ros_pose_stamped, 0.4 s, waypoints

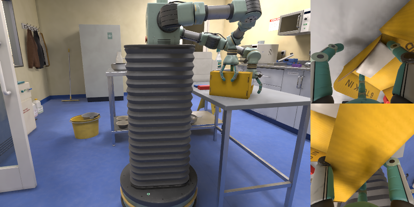R 457 -7 919, -5 -4 -100, -64 -77 7, 46, tips 0 -36 147, 23 15 147, -23 16 147. L 630 41 827, 0 0 -100, -81 -58 0, 116, tips 0 72 146, 50 -29 147, -58 -35 146. Base. Camera -108 -1169 1071, 7 97 -25, 100 -8 -1
right_pose: {position: {x: 0.4572, y: -0.0065, z: 0.9192}, orientation: {x: 0.940, y: -0.339, z: -0.018, w: 0.029}}
right_gripper: {position: 0.0456}
right_thumb: {thumb_x: 0.0000, thumb_y: -0.0364, thumb_z: 0.1467}
right_index: {index_x: 0.0232, index_y: 0.0155, index_z: 0.1471}
right_middle: {middle_x: -0.0235, middle_y: 0.0156, middle_z: 0.1467}
left_pose: {position: {x: 0.6302, y: 0.0407, z: 0.8274}, orientation: {x: 0.890, y: -0.456, z: 0.000, w: 0.001}}
left_gripper: {position: 0.1157}
left_thumb: {thumb_x: 0.0000, thumb_y: 0.0717, thumb_z: 0.1460}
left_index: {index_x: 0.0501, index_y: -0.0290, index_z: 0.1473}
left_middle: {middle_x: -0.0582, middle_y: -0.0350, middle_z: 0.1463}
base: {forward: 0.0000, left: 0.0000, turn_left: 0.000}

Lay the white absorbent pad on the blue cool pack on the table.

right_pose: {position: {x: 0.4572, y: -0.0065, z: 0.9185}, orientation: {x: 0.940, y: -0.339, z: -0.017, w: 0.029}}
right_gripper: {position: 0.0426}
right_thumb: {thumb_x: 0.0000, thumb_y: -0.0347, thumb_z: 0.1462}
right_index: {index_x: 0.0210, index_y: 0.0134, index_z: 0.1461}
right_middle: {middle_x: -0.0232, middle_y: 0.0133, middle_z: 0.1463}
left_pose: {position: {x: 0.6288, y: 0.0553, z: 0.8756}, orientation: {x: 0.892, y: -0.452, z: -0.002, w: 0.001}}
left_gripper: {position: 0.0989}
left_thumb: {thumb_x: 0.0000, thumb_y: 0.0644, thumb_z: 0.1475}
left_index: {index_x: 0.0479, index_y: -0.0281, index_z: 0.1473}
left_middle: {middle_x: -0.0501, middle_y: -0.0264, middle_z: 0.1473}
base: {forward: 0.0003, left: -0.0003, turn_left: -0.001}
